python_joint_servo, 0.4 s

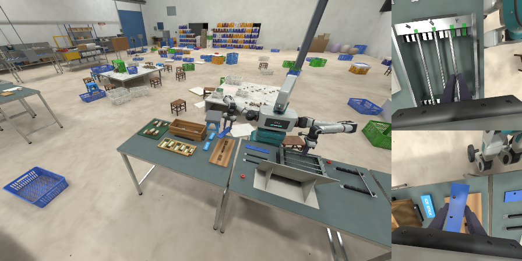R joints 63 122 -37 131 -65 95 -140, 236 -451 123, 14 -6 -99, 38 93 0, 49. L joints 125 57 -106 126 -68 93 -26, 342 234 79, 1 5 -100, -100 5 0, 11. Torso joints 260. Base. Camera 1478 -373 1007, -76 -25 -59, -31 95 -1
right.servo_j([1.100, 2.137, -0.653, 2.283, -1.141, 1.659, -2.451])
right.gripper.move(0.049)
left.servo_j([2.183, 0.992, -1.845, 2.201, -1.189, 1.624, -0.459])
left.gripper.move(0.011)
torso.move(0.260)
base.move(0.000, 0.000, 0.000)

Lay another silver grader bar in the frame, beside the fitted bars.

right.servo_j([1.101, 2.138, -0.654, 2.283, -1.140, 1.659, -2.451])
right.gripper.move(0.038)
left.servo_j([2.158, 0.974, -1.845, 2.221, -1.201, 1.593, -0.461])
left.gripper.move(0.000)
